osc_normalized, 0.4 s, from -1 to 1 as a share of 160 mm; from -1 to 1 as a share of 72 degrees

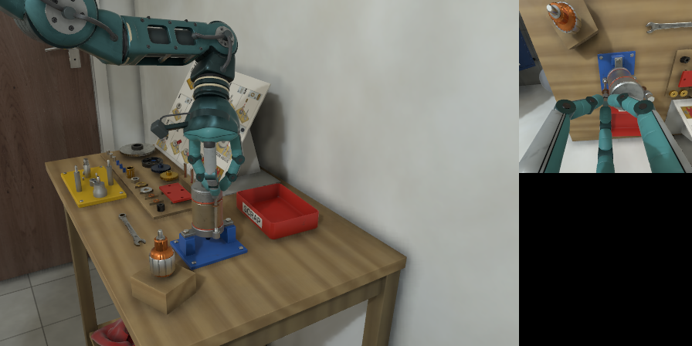R 565 -7 153, 5 0 -100, 62 79 3, 9, tips 0 -13 153, 11 6 153, -11 6 152. Base. Camera 187 -659 494, 54 75 -39, 81 -58 2

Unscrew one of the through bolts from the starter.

[0.000, 0.000, 0.001, -0.027, 0.001, 0.557, 1.00, 0.000, 0.049, -0.031, -0.074, -0.042, -0.050, 0.060, -0.035, -0.046, 0.000, 0.000, 0.000]
